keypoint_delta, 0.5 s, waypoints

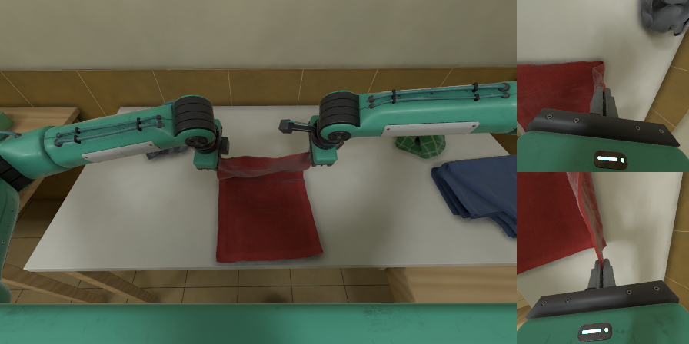R 146 458 420, -2 92 38, -3 -38 92, 3. L -112 457 407, 2 92 39, 5 -39 92, 3. Base. Head 0 52. Camera 1437, 0 79 62, 100 0 0

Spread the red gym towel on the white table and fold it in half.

R506522435500497507499492514 L504521433502494513500499506 B500500500
